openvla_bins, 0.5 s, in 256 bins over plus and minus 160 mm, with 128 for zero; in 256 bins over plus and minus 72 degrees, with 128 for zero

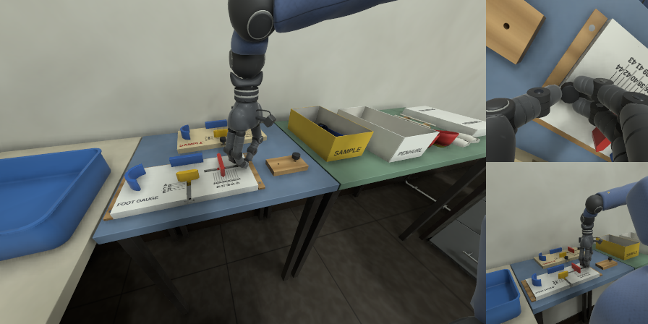R 8 -12 510, 0 81 59, -69 43 -59, 13, tips 0 -18 176, 15 17 177, -15 18 177. Base. Camera 334, 0 -81 -59

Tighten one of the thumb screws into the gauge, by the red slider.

129 129 127 128 202 182 0 128 129 127 128 128 128 128 127 128 128 128 128
